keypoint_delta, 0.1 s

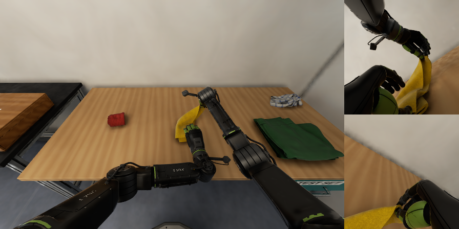R 181 501 611, 7 98 20, 31 -21 93, 0, tips 17 45 122, 20 58 125, 2 48 127, -13 47 122, -27 49 109. L 109 544 429, -11 66 74, 9 75 -66, 41, tips 15 -19 124, 21 -75 125, 4 -75 125, -12 -75 122, -28 -77 109. Base. Head 0 43. Camera 1403, 0 68 73, 100 0 0

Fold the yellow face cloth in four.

R500500500500500500500500500t502523488i500485494m503490494r500501500l500500500 L499504502502504491502515490t500499500i500501500m500501500r500501500l500501500 B500500500
